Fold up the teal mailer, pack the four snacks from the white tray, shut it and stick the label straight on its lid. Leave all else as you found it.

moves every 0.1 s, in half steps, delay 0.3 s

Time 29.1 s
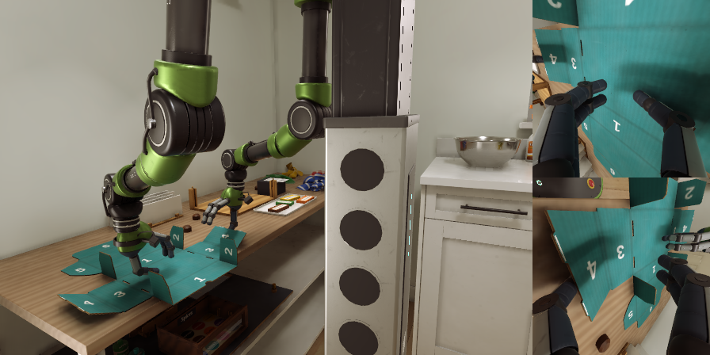C511 R458585502460572443459431441100t500441645i512558647m488558647e531500468 L427591457535579551455561435036t500525645i512472647m488472647e468499383

R462482445494500504500 Lt500515502
R464476446491500507500t500497500i500502499m500502499
R472466458482500512500m500502500 Lt500516503
R481456468475500518500
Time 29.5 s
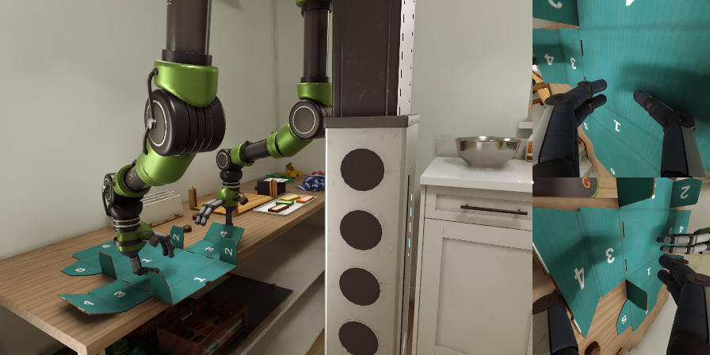C511 R453583494460571442460430442108t500435645i512560647m488560647e532500467 L427591457535579551455561435037t500526645i512472647m488472647e468499383

R488452482467500521500t500504502i500501500 Lt500516503
R493456486465500522500t500505502 Lt500517502
R494464489464500524500t500506502
R492470488464500524500 Lt500518502
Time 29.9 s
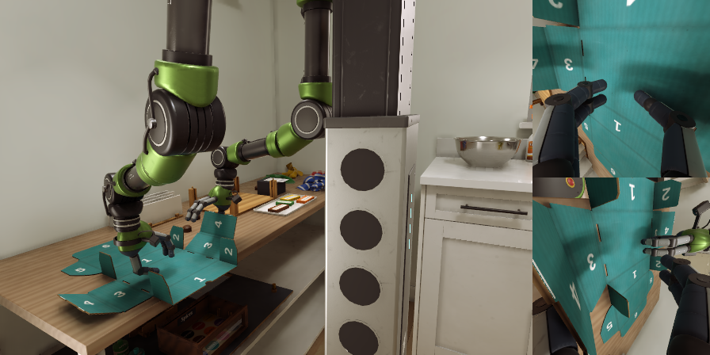C511 R449577489454561435466420450112t500433645i512561646m488562647e533500466 L427591457535579551455561435038t500527645i512472647m488472647e468499383

R489476485466500525500t500506501
R487480484467500523500 Lt500518502
R490486487475500518500t500505501 Lt500519502
R496492494488500508500
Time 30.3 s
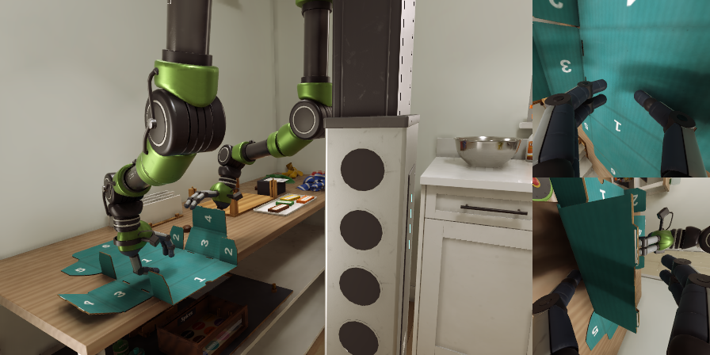C511 R448571487448540425477408467110t500435646i512562646m488562647e531500468 L427591457535579551455561435038t500527645i512472647m488472647e468499383

R503502503506500496500 Lt500520502
R507510509521500485500t500504500
R511518511531500478500t500503500 Lt500520502
R509524510536500476500t500501500i500499500 Lt500521502
